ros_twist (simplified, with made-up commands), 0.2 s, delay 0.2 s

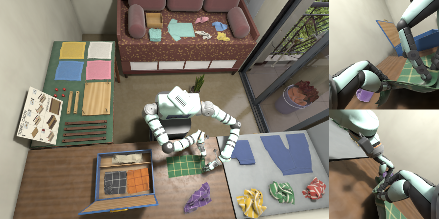R 424 194 99, 23 9 -97, 96 12 24, 0, tips 12 33 105, 20 42 105, 2 40 106. L 514 198 72, 1 -55 -84, -70 60 -40, 0, tips 12 -32 105, 17 -42 105, 3 -41 106. Base. Camera 718 -289 1580, -44 13 -89, 10 99 9

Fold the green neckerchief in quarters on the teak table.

right_twist: {linear: {x: -0.004, y: -0.065, z: 0.025}, angular: {x: 0.17, y: 0.12, z: 0.02}}
right_gripper: {position: 0.000}
right_thumb: {thumb_x: 0.000, thumb_y: 0.000, thumb_z: 0.000}
right_index: {index_x: 0.000, index_y: 0.000, index_z: 0.000}
right_middle: {middle_x: 0.000, middle_y: 0.000, middle_z: 0.000}
left_twist: {linear: {x: 0.004, y: -0.074, z: 0.041}, angular: {x: 0.28, y: 0.00, z: -0.23}}
left_gripper: {position: 0.000}
left_thumb: {thumb_x: 0.000, thumb_y: 0.000, thumb_z: 0.000}
left_index: {index_x: 0.000, index_y: 0.000, index_z: 0.000}
left_middle: {middle_x: 0.000, middle_y: 0.000, middle_z: 0.000}
cmd_vel: {linear: {x: 0.000, y: 0.000}, angular: {z: 0.00}}
